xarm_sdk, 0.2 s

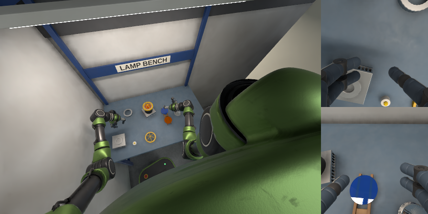R 539 -379 134, 73 -5 -68, -7 -100 0, 74, tips 0 -46 145, 12 46 146, -12 46 146. L 577 94 130, 3 -1 -100, -8 -100 1, 41, tips 0 30 146, 12 -28 146, -12 -28 146. Base. Camera 91 -34 987, 46 -26 -85, -49 -87 0
right.set_servo_cartesian([539.2, -379.2, 134.5, 179.6, -47.1, -3.5])
right.set_gripper_position(502)
right.move_thumb(0.0, -46.0, 145.5)
right.move_index(11.5, 45.5, 146.5)
right.move_middle(-11.5, 45.5, 146.5)
left.set_servo_cartesian([576.8, 94.4, 129.5, 179.3, -1.9, -4.7])
left.set_gripper_position(276)
left.move_thumb(0.0, 29.7, 145.7)
left.move_index(11.5, -28.3, 146.5)
left.move_middle(-11.5, -28.3, 146.5)
base.move(0.0, 0.0, 0.0)

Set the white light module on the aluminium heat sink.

right.set_servo_cartesian([542.0, -379.5, 133.1, 179.6, -47.0, -3.5])
right.set_gripper_position(503)
right.move_thumb(0.0, -46.1, 145.6)
right.move_index(11.5, 45.9, 146.7)
right.move_middle(-11.5, 45.9, 146.7)
left.set_servo_cartesian([579.5, 94.0, 128.3, 179.4, -1.9, -4.7])
left.set_gripper_position(275)
left.move_thumb(0.0, 30.0, 145.7)
left.move_index(11.5, -28.4, 147.1)
left.move_middle(-11.5, -28.4, 147.1)
base.move(-0.4, 0.1, 0.0)
